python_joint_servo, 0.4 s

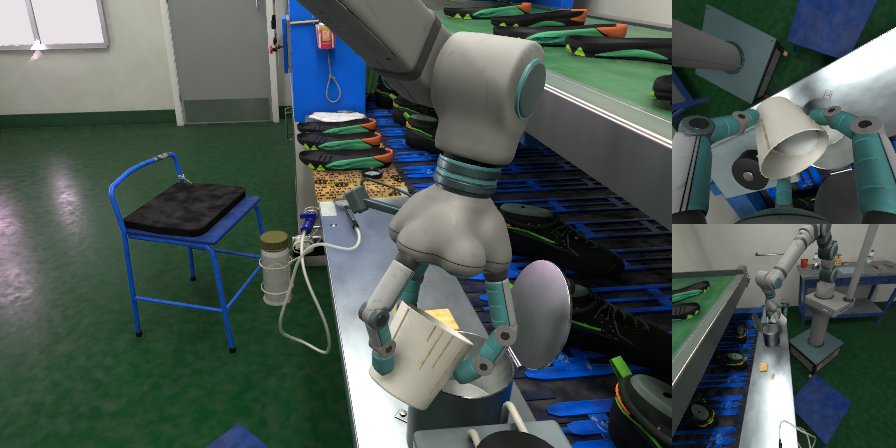R joints -9 25 10 88 4 72 13, 541 36 187, -24 2 -97, 97 -8 -24, 78, tips 0 -48 178, 42 24 178, -43 24 178. Camera 180 -257 559, 58 69 -44, 76 -65 -1
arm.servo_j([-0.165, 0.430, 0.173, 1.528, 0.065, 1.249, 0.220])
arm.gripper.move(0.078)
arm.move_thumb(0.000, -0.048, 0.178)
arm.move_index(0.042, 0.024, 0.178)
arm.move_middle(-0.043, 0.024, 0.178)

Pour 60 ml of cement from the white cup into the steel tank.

arm.servo_j([-0.161, 0.452, 0.170, 1.508, 0.074, 1.272, 0.213])
arm.gripper.move(0.063)
arm.move_thumb(0.000, -0.033, 0.174)
arm.move_index(0.024, 0.014, 0.172)
arm.move_middle(-0.023, 0.014, 0.172)
